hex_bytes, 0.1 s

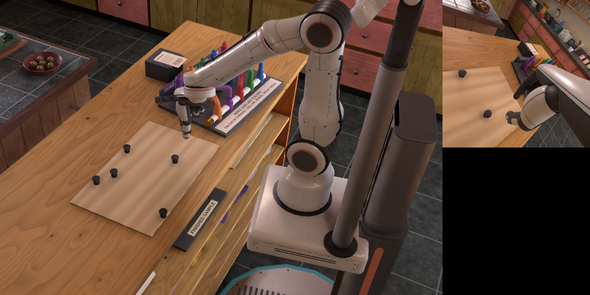R -68 1100 1362, 0 100 0, -19 0 98, 20, tips 21 38 177, 22 96 178, 9 62 105, -14 57 94, -30 55 84. Base. Camera 1234, 3 65 76, 100 -5 0

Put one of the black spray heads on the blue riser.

86A6EF820800800800DAB800800800800800800800800800800800800800800800800800800
